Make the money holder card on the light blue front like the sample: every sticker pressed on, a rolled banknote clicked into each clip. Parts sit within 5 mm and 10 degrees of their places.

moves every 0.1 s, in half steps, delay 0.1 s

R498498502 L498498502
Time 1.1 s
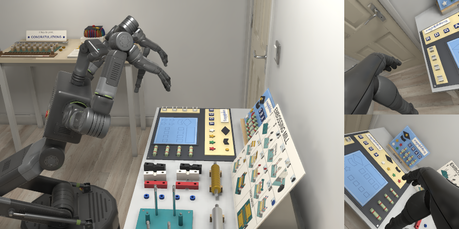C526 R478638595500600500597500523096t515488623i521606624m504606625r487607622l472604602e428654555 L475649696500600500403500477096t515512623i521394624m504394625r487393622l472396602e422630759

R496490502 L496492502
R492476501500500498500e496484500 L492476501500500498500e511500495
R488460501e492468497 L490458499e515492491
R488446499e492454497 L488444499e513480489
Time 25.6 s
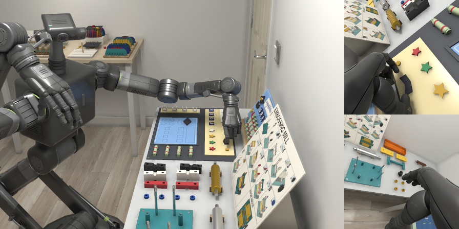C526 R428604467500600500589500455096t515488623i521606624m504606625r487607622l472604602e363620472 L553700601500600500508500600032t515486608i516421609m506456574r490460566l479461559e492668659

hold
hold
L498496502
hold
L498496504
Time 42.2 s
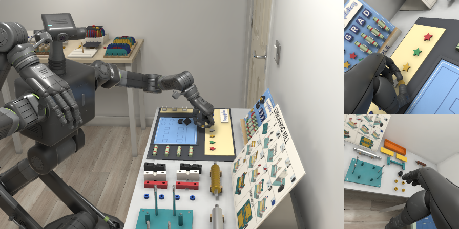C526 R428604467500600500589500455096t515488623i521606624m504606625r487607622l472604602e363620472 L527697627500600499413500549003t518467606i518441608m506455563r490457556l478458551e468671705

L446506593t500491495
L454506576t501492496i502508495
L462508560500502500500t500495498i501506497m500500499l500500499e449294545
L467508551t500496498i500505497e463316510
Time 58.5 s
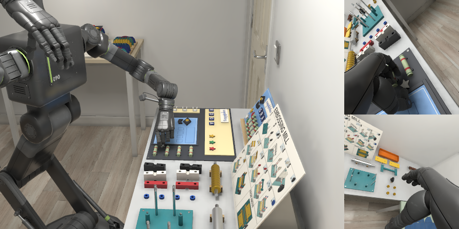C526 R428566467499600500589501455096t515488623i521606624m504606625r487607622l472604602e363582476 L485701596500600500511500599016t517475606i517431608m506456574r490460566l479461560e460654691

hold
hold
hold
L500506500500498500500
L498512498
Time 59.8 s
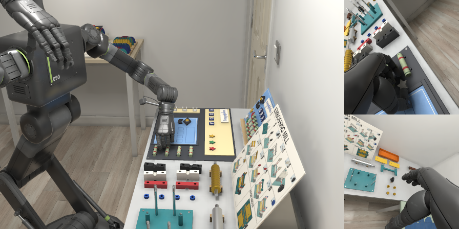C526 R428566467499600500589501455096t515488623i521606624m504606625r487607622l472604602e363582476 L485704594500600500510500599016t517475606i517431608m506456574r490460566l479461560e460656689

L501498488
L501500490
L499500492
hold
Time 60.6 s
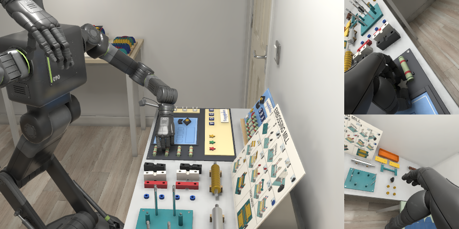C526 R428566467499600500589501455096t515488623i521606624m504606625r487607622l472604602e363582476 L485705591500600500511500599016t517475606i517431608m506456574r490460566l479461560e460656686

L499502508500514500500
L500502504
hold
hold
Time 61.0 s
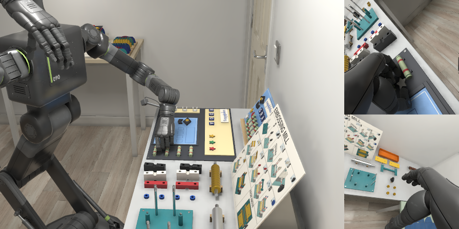C526 R428566467499600500589501455096t515488623i521606624m504606625r487607622l472604602e363582476 L485705592500600500518500598016t518475606i517431608m506456574r490460566l479461560e461656686

Lt500495500i501505500
hold
Li500505500
Lt500499500
Lt500499499i500504498m500500499r500500499l500500499
Lt500495497i501508496m500500497r500500497l500500497
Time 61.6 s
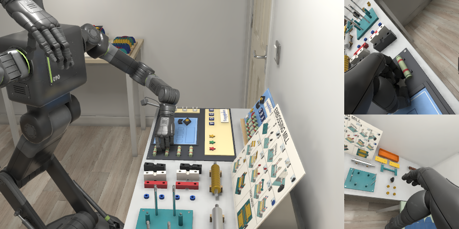C526 R428566467499600500589501455096t515488623i521606624m504606625r487607622l472604602e363582476 L485705592500600500518500598011t517471607i517435608m506456574r490460566l479461560e461656686

Li501507496l501500497
Lt500494498i501507498m500500497r500500497
Lt501493497i502508497m500500497r500500497l501499497
Lt501492497m500500497
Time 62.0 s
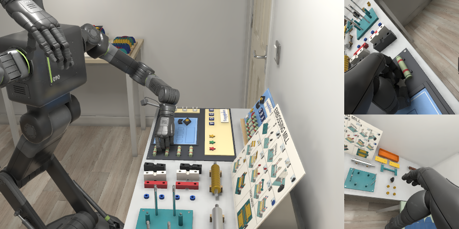C526 R428566467499600500589501455096t515488623i521606624m504606625r487607622l472604602e363582476 L485705592500600500518500598010t517471606i518436608m506456570r490460562l479461556e461656686

Li502509496m500500497r500500497
Lt500491496i501510496m500500497r500499497l500499498
hold
Lt500490495i501511495m500500497r500499498l500499498
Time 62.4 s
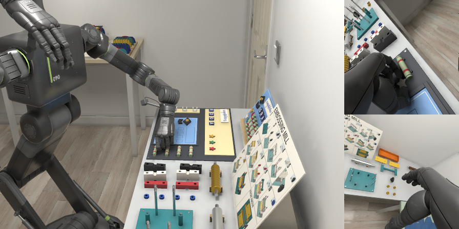C526 R428566467499600500589501455096t515488623i521606624m504606625r487607622l472604602e363582476 L485705592500600500518500598010t518471606i518436608m506456567r490459559l479460554e461656686

L500496502
L502494502t501489495m500499497r499499498l500499498
L502490502
L500490500
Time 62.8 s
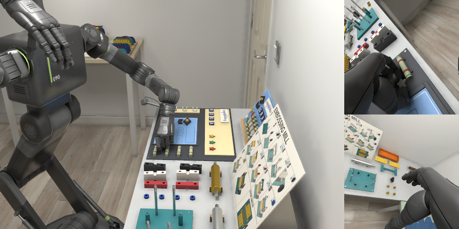C526 R428566467499600500589501455096t515488623i521606624m504606625r487607622l472604602e363582476 L485704592500600500518500598010t517471606i517436608m506456564r490458557l479459552e461656686

hold
Lr500499499
L500498502
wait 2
L498502502
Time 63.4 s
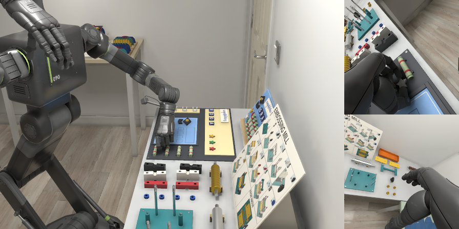C526 R428566467499600500589501455096t515488623i521606624m504606625r487607622l472604602e363582476 L485704592500600500518500598011t517471607i518436608m506455563r490457556l478458551e461655686

L498506504
L498508504
Lt501492496i501509496
L500502502t500497499i500503499
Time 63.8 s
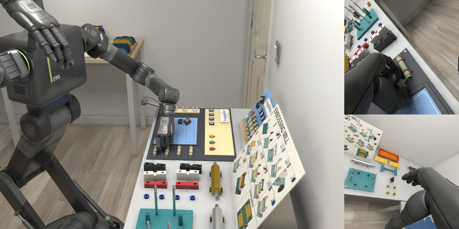C526 R428566467499600500589501455096t515488623i521606624m504606625r487607622l472604602e363582476 L485705593500600500518500598011t517471607i518436608m506455563r490457556l478458551e461656686

Lt500501500i500499500
Lt500502500
Lt500503500i500498500
Lt500503500i500497500
Lt500503501i500497500
Lt499503500
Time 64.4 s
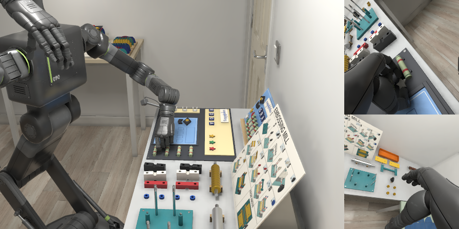C526 R428566467499600500589501455096t515488623i521606624m504606625r487607622l472604602e363582476 L485705592500600500518500598015t517474606i517433608m506455563r490457556l478458551e461656686

hold
Lt499503500
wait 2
Lt500501501
hold
L500500504500502500500
L500500504500504500500t501500501
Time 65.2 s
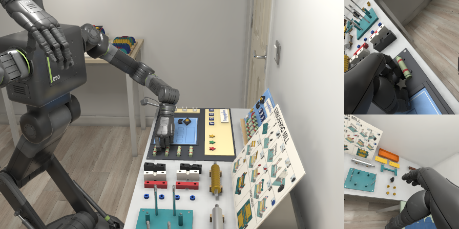C526 R428566467499600500589501455096t515488623i521606624m504606625r487607622l472604602e363582476 L485705592500600500518500598018t516476606i517432608m506455563r490457556l478458551e461656686

L502500504t501496500i500505500m500501511r500503510l501503509
Lt501496500
L500500504t501496500i500505500l500502507
Lt501497500i500500499m500500503
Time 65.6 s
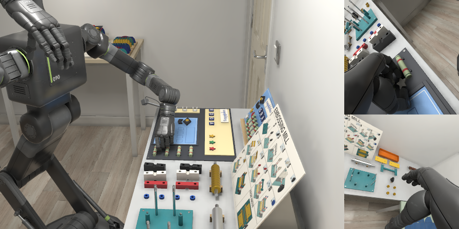C526 R428566467499600500589501455096t515488623i521606624m504606625r487607622l472604602e363582476 L485705593500600501520499598013t517474606i517434608m506457571r490460563l479461557e461656686

Lt500497500
hold
Lt500497500
Lt500500499i500503499
Lt500499499i501505499m500500498r500499498l501499498
Lm500500497
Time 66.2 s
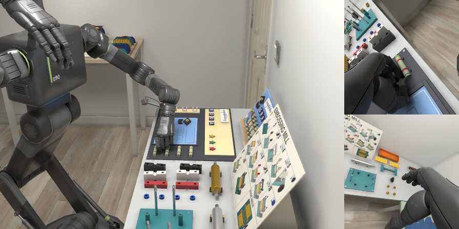C526 R428566467499600500589501455096t515488623i521606624m504606625r487607622l472604602e363582476 L485705593500600500520500598010t517470606i517434607m506457574r490460566l478461559e461656686

Lt501498499r500500497l501500498
Lt501496498i501505498m500500497r500500497l500500498
Lt501495498i501506498m500500497l500500498
Lt500494498r500499498
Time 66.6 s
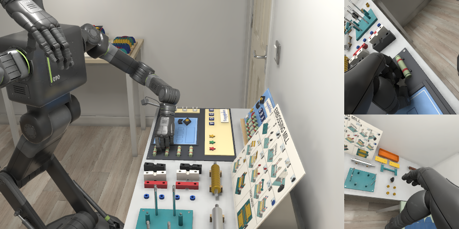C526 R428566467499600500589501455096t515488623i521606624m504606625r487607622l472604602e363582476 L485705593500600500520500598010t518470606i518435608m506457570r490460562l479461557e461656686

Li501507498m500500498r500499498l500499498
Lt500493497i501508497m500499498r500499498
L500496502m500499498r500499498l500499498
L500494502t501492497i501509496m500499498r500499498
L500486502
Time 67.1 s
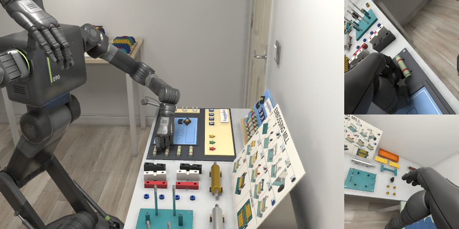C526 R428566467499600500589501455096t515488623i521606624m504606625r487607622l472604602e363582476 L485705593500600501520499598010t517470606i517435608m506456567r490459559l478459554e461656686

L500480504t501490496i502510496m500500498r500499498l500499498
L500476516t501494497i501506497m500500497r500499498
L501476534500496500500t501495498i501505498l500499498
L501474566500490500500r500499498
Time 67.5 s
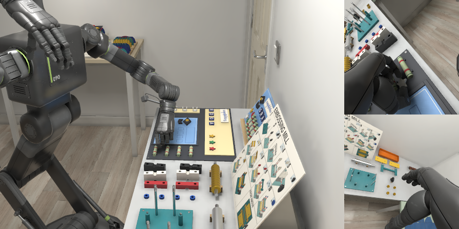C526 R428566467499600500589501455096t515488623i521606624m504606625r487607622l472604602e363582476 L485701595500600500520500598010t517471607i518435608m506455564r490457557l478458552e462654687

L502474595500484502500
L504480613498480500500t500494498
L502492619500476500500t500494497
L502498619500474500500
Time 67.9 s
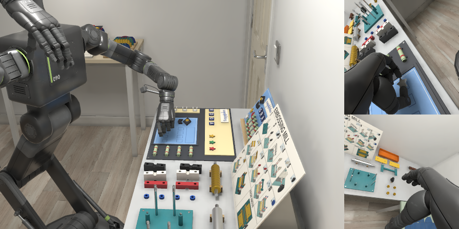C526 R428566467499600500589501455096t515488623i521606624m504606625r487607622l472604602e363582476 L486697616500600500506500600010t517471607i518435608m506455563r490457556l478458551e454643708

L502500617500474502500t501493497i501506497
L504502617500474502500t501494498i501505498
L504506615500474500500t501495498
L502512613500478500500
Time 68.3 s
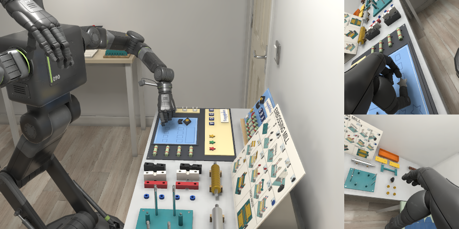C526 R428566468500600500589501455096t515488623i521606624m504606625r487607622l472604602e363582476 L486698639500600500488500599010t517471607i518435608m506455563r490457556l478458551e447621724

L503516607500482500500
L505514585502486500500
L504510557502490500500
L501506526
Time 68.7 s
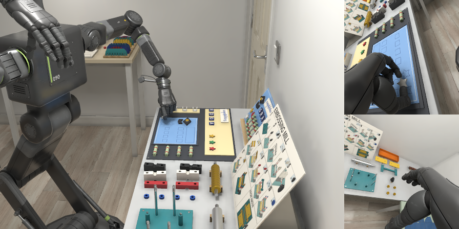C526 R427566468500600500589501455096t515488623i521606624m504606625r487607622l472604602e363582476 L487700655500600500479500598010t518471607i518435608m506455563r490457556l478458551e447604726

hold
hold
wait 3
L498498498
hold
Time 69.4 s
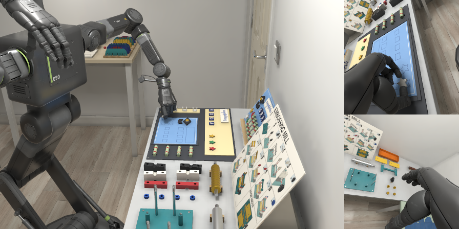C526 R428566468499600500589501455096t515488623i521606624m504606625r487607622l472604602e363582476 L487701657500600500477500597010t518471607i518435608m506455563r490457556l478458551e447602726

L500498498
hold
hold
hold
L500504500500490500500
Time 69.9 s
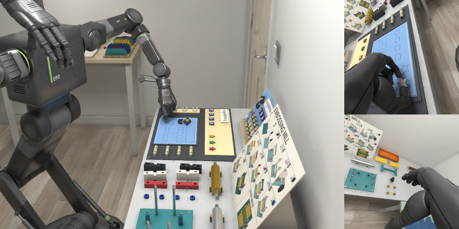C526 R428566468499600500589501455096t515488623i521606624m504606625r487607622l472604602e363582476 L487701657500600500477500597010t518471607i518435608m506455563r490457556l478458551e447602726

L500510500498484498500
L500514500498486498500
L500512500500494500500
L500508500
